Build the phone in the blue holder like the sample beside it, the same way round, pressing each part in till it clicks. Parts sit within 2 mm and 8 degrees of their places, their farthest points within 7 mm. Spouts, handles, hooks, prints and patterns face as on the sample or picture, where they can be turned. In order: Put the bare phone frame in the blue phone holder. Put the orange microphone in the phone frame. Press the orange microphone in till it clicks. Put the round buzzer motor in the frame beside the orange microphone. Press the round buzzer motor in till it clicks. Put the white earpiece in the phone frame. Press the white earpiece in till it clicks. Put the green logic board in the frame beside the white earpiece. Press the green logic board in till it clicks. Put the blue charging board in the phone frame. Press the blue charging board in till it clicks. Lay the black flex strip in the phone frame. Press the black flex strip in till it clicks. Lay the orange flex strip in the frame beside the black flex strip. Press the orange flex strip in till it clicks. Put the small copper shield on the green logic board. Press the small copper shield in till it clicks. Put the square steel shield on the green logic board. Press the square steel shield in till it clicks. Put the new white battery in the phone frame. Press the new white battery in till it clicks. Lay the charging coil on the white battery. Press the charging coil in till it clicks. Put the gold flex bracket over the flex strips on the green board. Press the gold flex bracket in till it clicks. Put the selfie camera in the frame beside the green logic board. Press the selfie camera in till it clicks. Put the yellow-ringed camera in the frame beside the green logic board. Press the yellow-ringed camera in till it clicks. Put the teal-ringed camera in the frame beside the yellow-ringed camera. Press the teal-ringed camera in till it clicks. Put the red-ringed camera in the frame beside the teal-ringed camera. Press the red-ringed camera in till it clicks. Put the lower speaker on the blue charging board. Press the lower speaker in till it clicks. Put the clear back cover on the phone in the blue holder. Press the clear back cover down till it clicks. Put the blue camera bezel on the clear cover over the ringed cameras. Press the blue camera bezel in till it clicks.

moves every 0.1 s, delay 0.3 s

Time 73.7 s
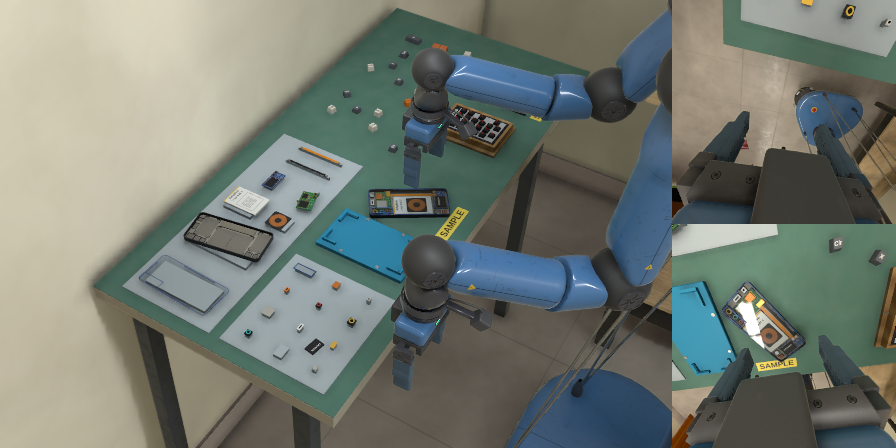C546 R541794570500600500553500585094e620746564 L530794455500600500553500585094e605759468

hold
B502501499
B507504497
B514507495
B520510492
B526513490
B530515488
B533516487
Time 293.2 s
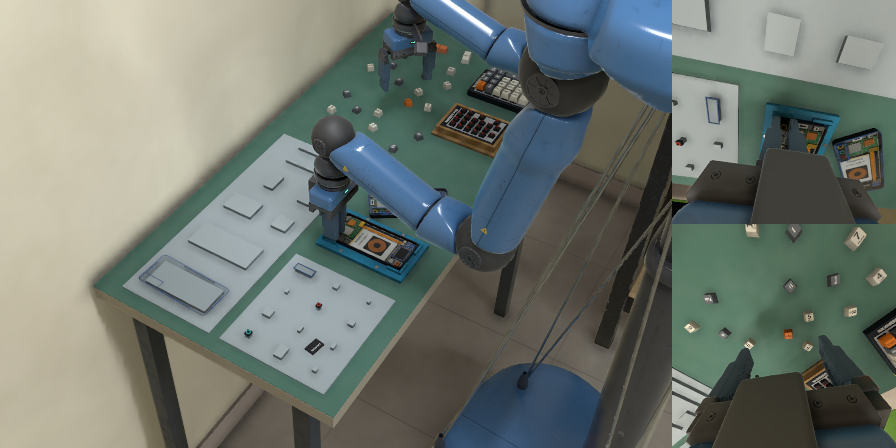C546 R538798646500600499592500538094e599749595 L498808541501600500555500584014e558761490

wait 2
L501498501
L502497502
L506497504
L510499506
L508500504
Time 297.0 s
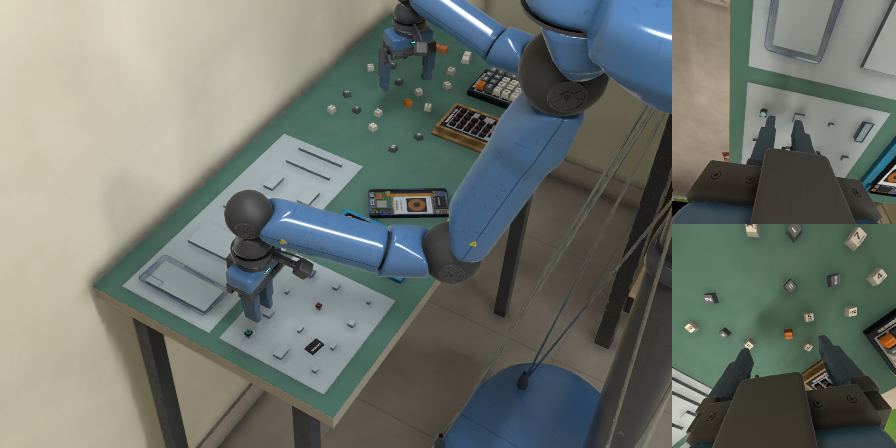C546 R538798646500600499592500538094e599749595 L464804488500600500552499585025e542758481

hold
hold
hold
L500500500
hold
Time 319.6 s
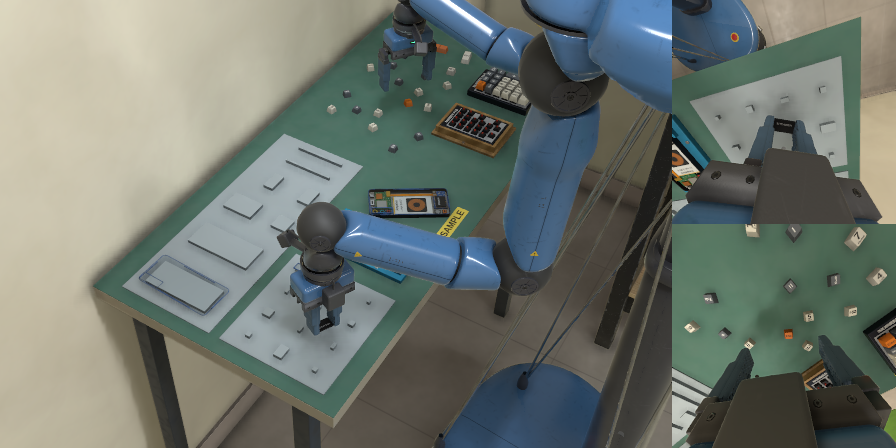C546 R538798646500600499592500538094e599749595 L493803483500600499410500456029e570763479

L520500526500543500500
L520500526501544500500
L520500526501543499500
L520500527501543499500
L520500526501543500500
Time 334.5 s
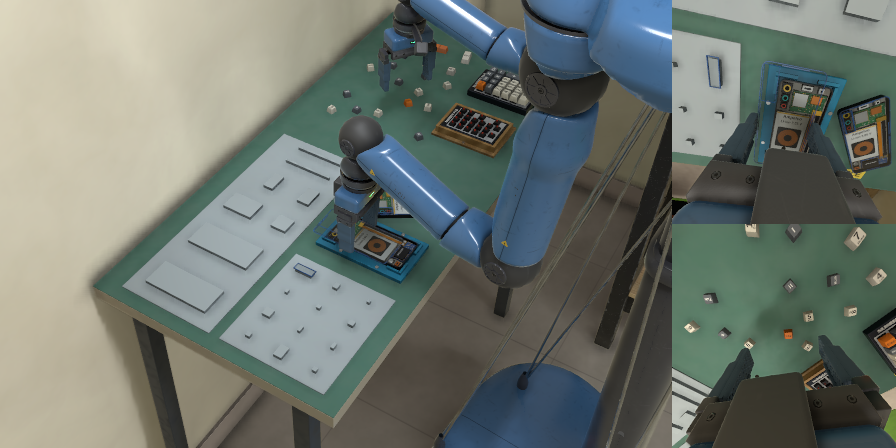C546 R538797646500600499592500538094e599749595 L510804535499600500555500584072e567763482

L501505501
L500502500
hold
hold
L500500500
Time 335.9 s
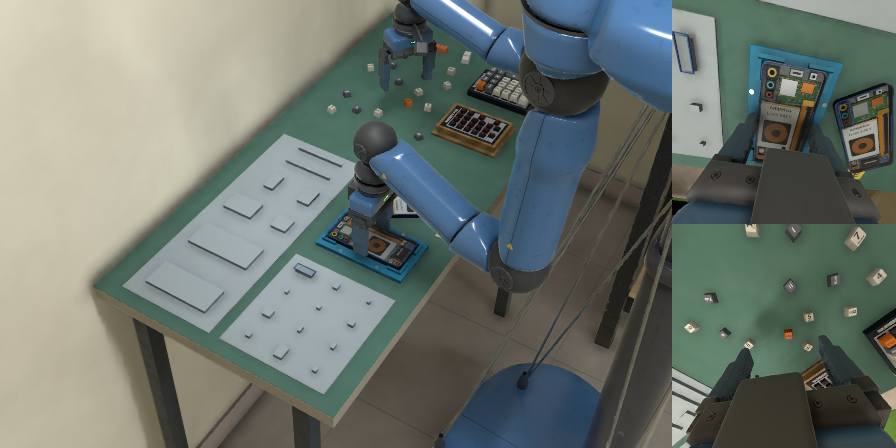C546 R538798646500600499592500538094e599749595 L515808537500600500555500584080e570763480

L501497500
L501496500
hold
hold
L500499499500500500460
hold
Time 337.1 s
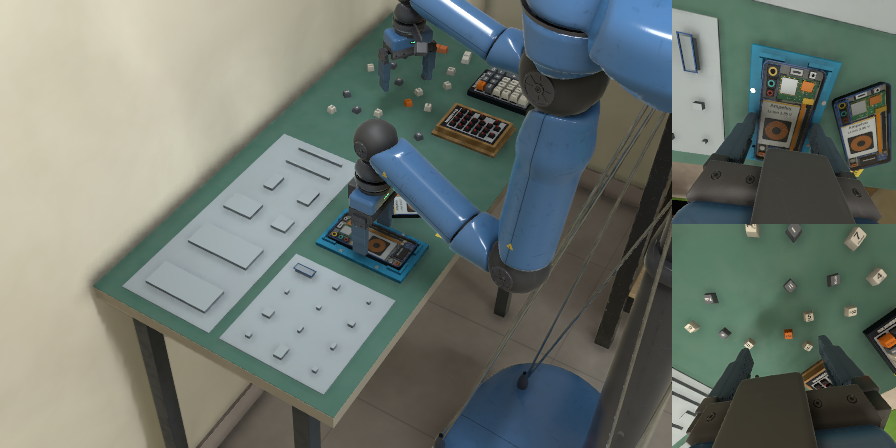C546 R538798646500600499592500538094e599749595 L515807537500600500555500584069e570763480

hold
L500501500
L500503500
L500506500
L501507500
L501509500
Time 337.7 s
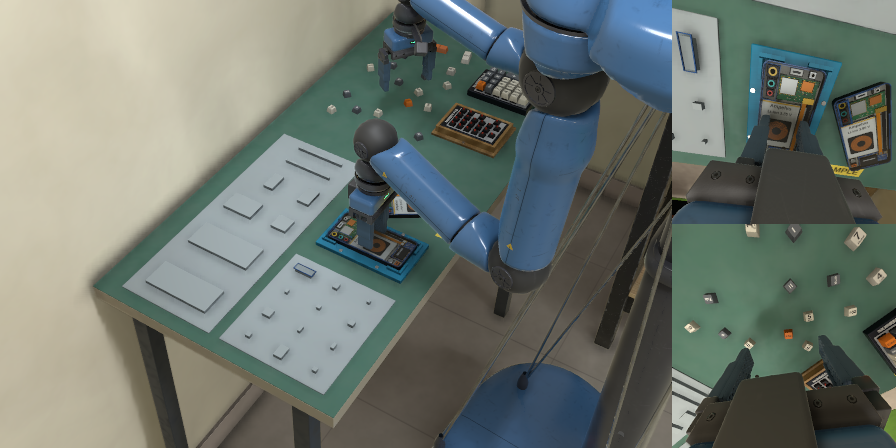C546 R538798646500600499592500538094e599749595 L515807537500600500555500584040e570763480

L501511500
L501512500
hold
hold
L500504500
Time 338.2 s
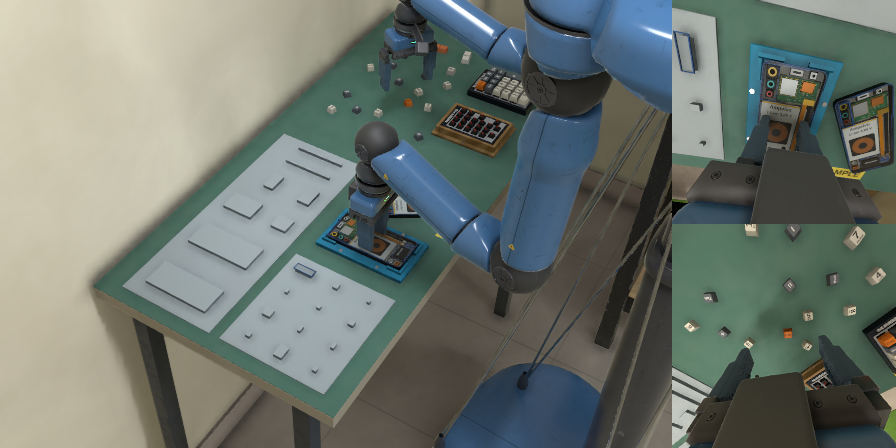C546 R538797645500600500592501538094e599749595 L515808537500600500555500584040e570763480

L500497499500500499497
L496492497
L491488495500500500495
L484489490
L477493485500500500494
L470497482
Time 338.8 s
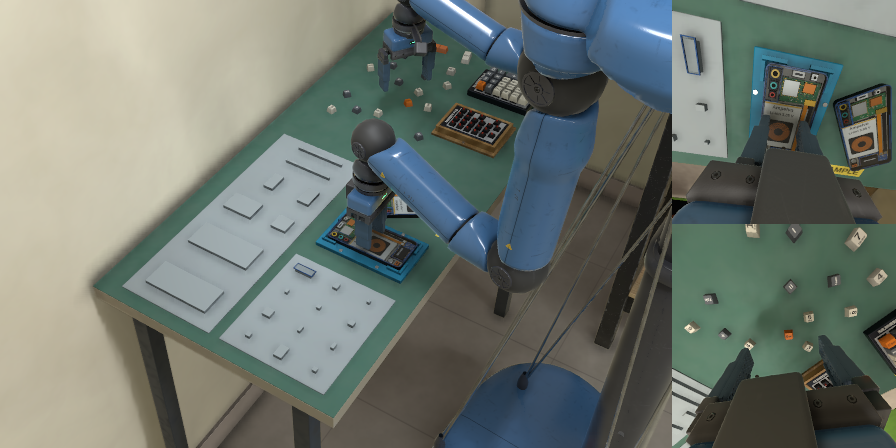C546 R537798646500600499592500538094e599749595 L514806536501600500555500584040e569763480

L465499481
L463500480
L464500480
L469502482
L476504486499500501497
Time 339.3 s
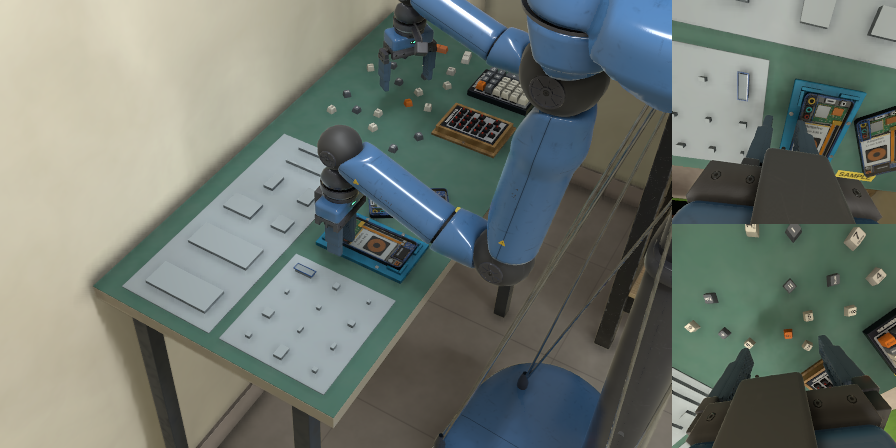C546 R538797646500600499592500538094e599749595 L498803527501600500555499584032e564763484

L485504491
L492504495
L496502498
hold
hold
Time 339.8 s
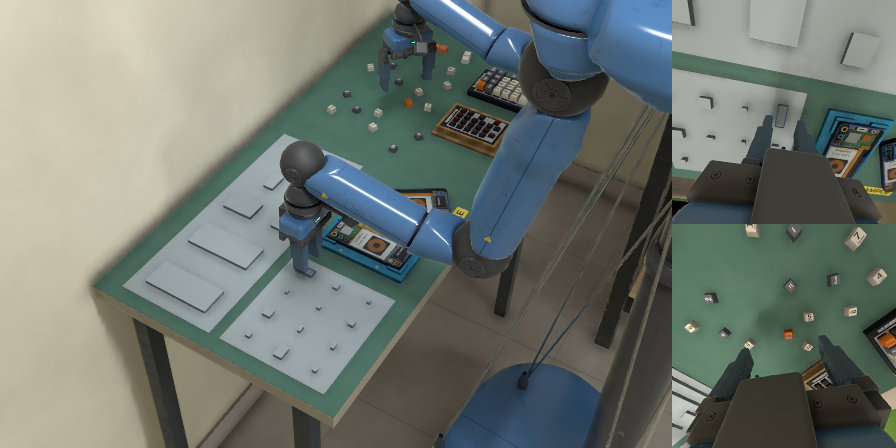C546 R538797646500600499592500538094e599749595 L485805520501600500555500584030e555761486

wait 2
L500504500
L500509500
L500510499
L499509500
L500506500
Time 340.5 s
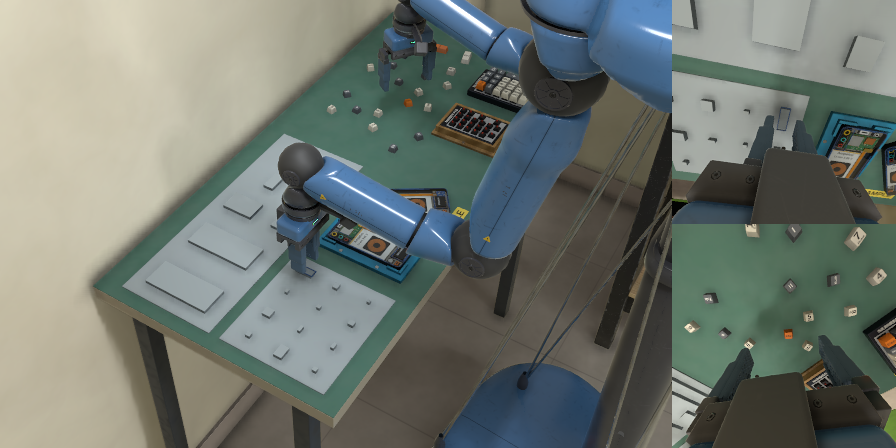C546 R538797646500600499592500538094e599749595 L484806520500600500555500584029e555761486

L500502500
L500501500
hold
hold
L500499500500500500481
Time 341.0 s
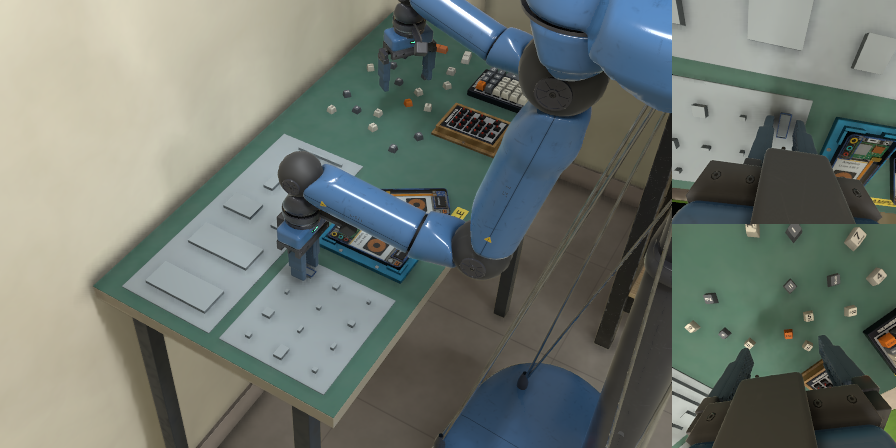C546 R538798646500600499592500538094e599749595 L484810520500600499555500584029e555761486

hold
hold
hold
hold
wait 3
L500497500
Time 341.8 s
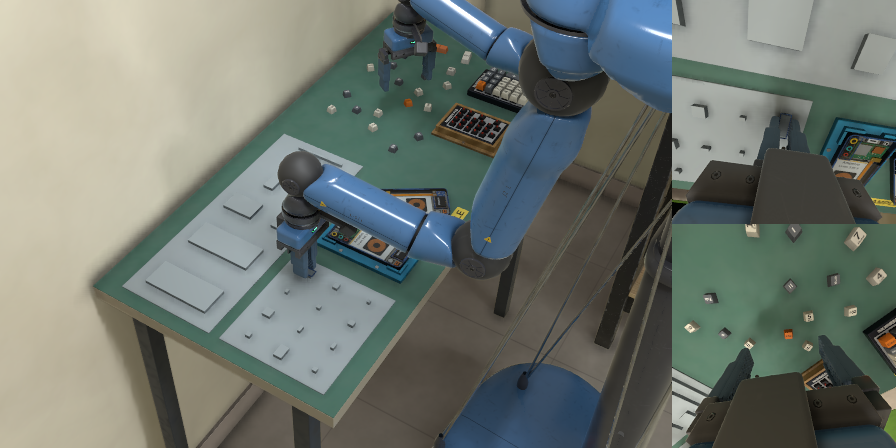C546 R538798646500600499592500538094e599749595 L484810520500600499555500584015e555761486

L501494500
L503489503
L507486508
L512487514
L518490520
L522494526
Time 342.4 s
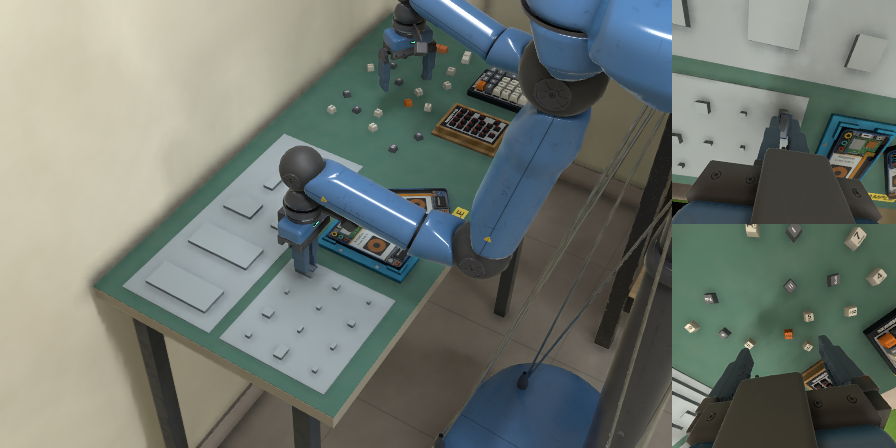C546 R538798646500600499592500538094e599749595 L485807521500600499555500584015e555761486

L524499529
L521504526
L517507521
L512508514
L506507507501500500500
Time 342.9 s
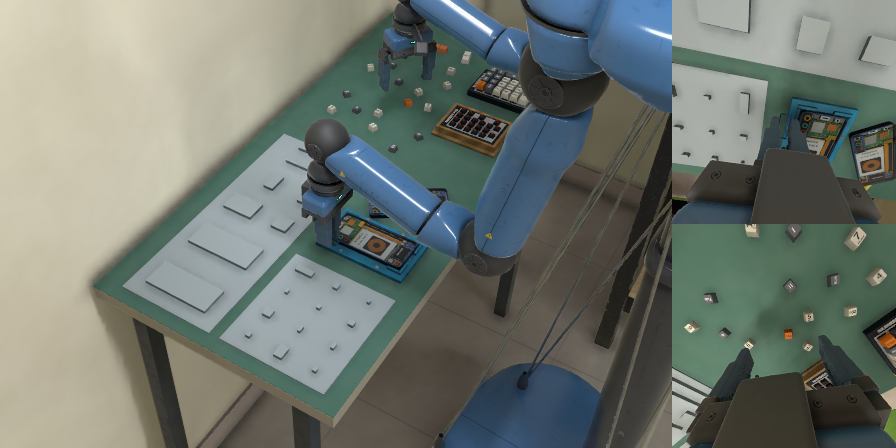C546 R538798646500600499592500538094e599749595 L496803533500600499555501584015e558762487

L502505503
L501504501
hold
hold
hold
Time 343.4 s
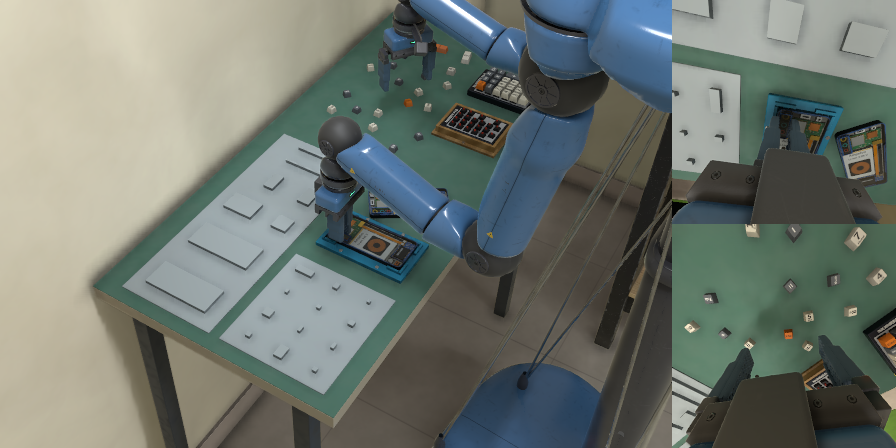C546 R538798646500600499592500538094e599749595 L500807539500600500555500584015e560762488

hold
hold
L500500500500500500510
L500500500500500500507
hold
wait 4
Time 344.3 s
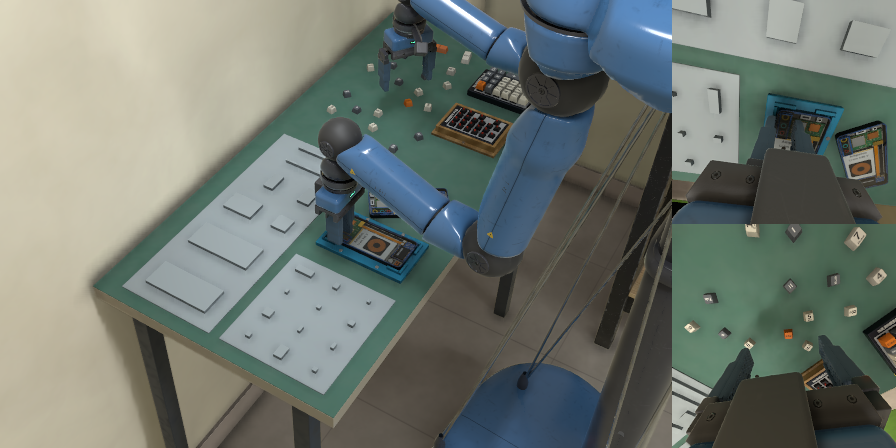C546 R538798646500600499592500538094e599749595 L500808539500600500555500584025e560762488

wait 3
L501497500
L502495502
L504496506
L506498509
L505500507
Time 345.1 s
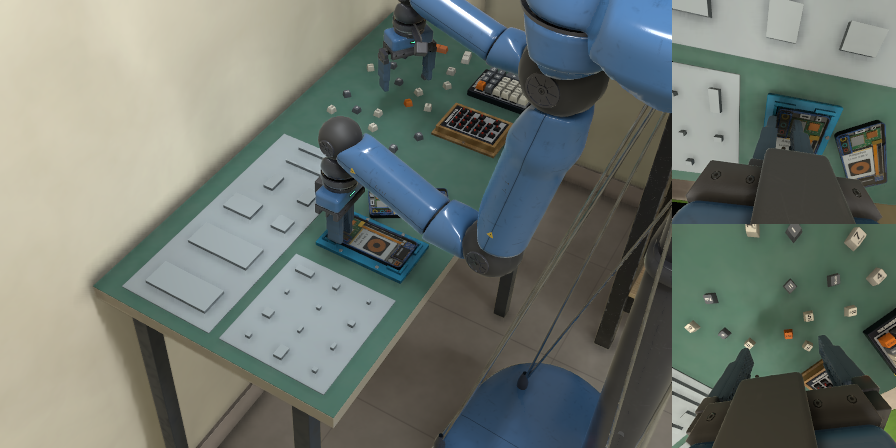C546 R538798646500600499592500538094e599749595 L501807539500600500555500584022e560762488

L502501503
L501502501
L501503500
L500506500
L500507500
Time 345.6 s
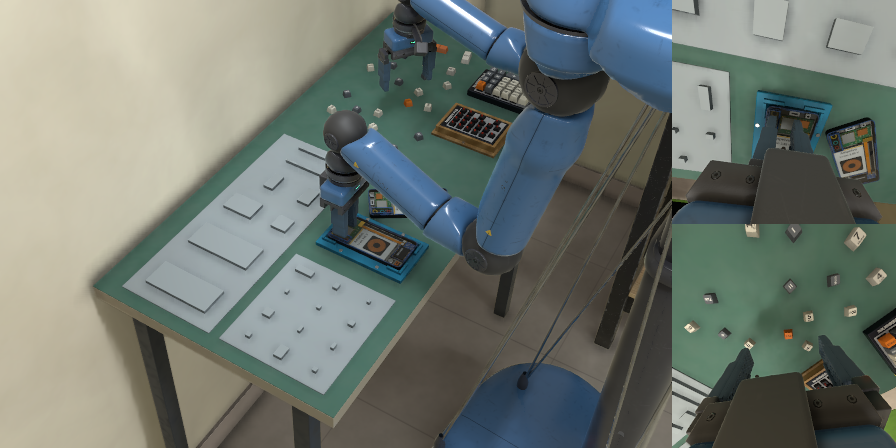C546 R538798646500600499592500538094e599749595 L502806542500600500555500584022e560762489

L500510500
L501511500
L501512500
hold
hold
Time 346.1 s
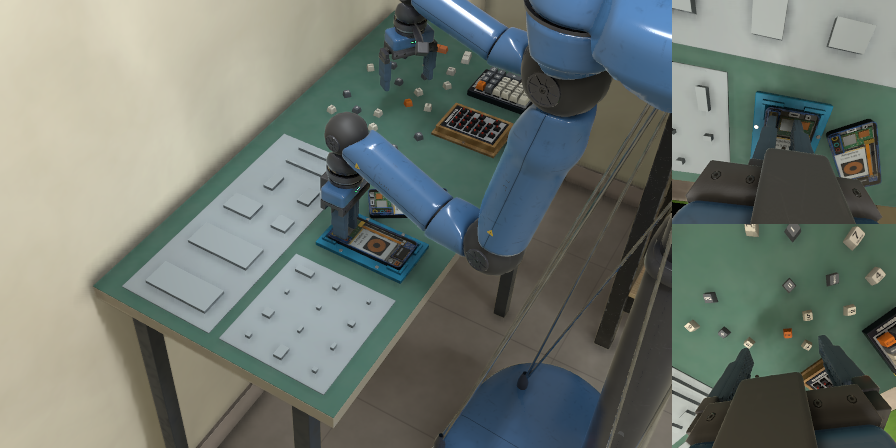C546 R538797645500600499592501538094e599749595 L503808542499600500555501584023e560762489

L500505499
L500499499
L501493500
L501488500501500500524
L505487498
L511487497502500501540
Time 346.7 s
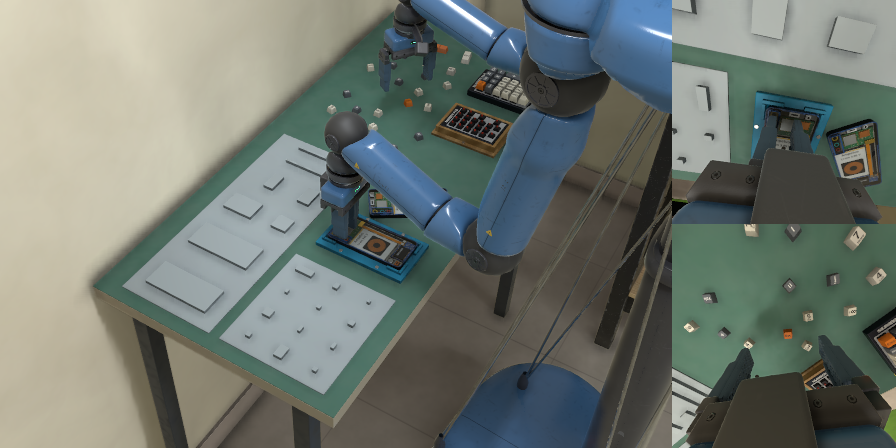C546 R538798646500600499592500538094e599749595 L503807542500600499555501584022e560762489

L519483495504500503540
L526476492505500504540
L533470490506500505540
L537467490507500505538
L534470491506500505500
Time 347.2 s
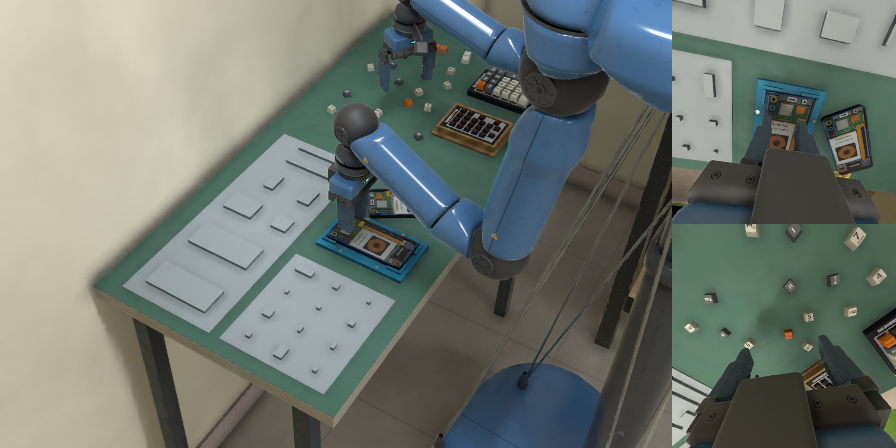C546 R538797646500600499592500538094e599749595 L507800541498600503555499584041e564763485

L528476492505500504500
L518484495504500502500
L509491498
L503497499
L501500500500500500500
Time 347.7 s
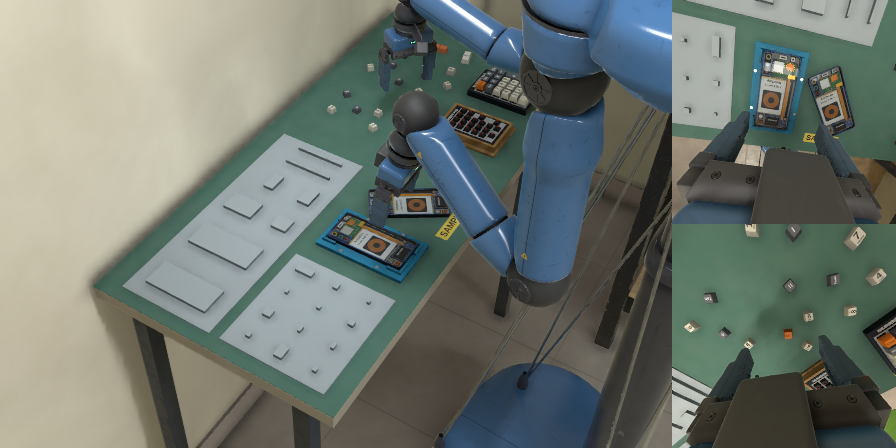C546 R538797646500600499592500538094e599749595 L525784535488598515555494583094e576763471

hold
hold
hold
hold
hold
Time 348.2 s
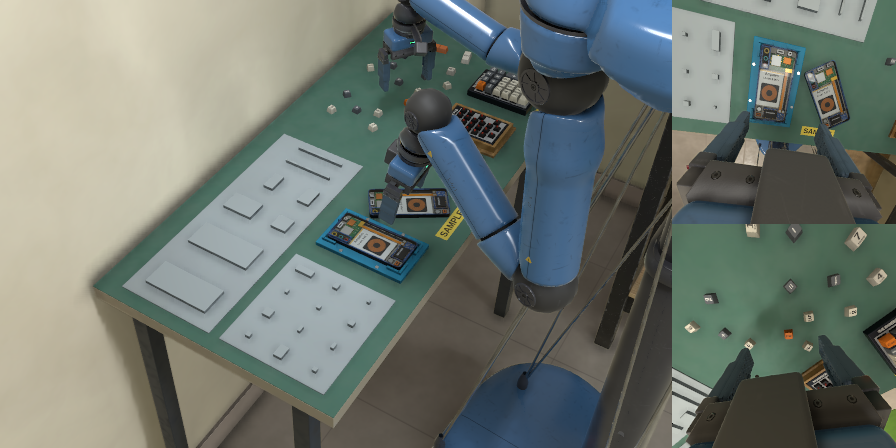C546 R538798646500600499592500538094e599749595 L527781535487598516555493583094e578762469

hold
hold
hold
hold
hold
hold
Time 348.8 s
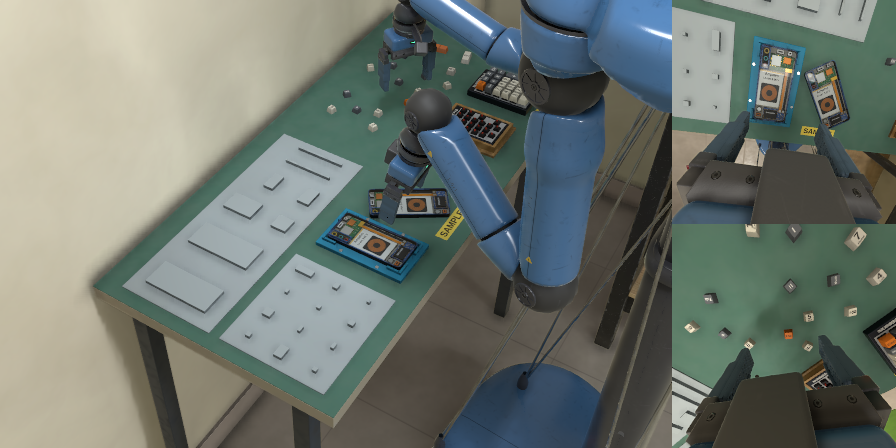C546 R538798646500600499592500538094e599749595 L527782535488598516555493583094e578762469

hold
hold
hold
hold
hold
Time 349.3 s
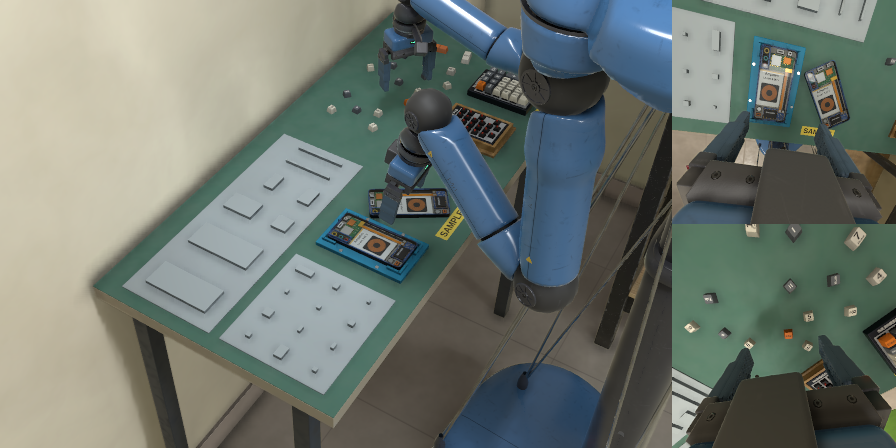C546 R538798646500600499592500538094e599749595 L527781535488598516555493583094e578762469

done
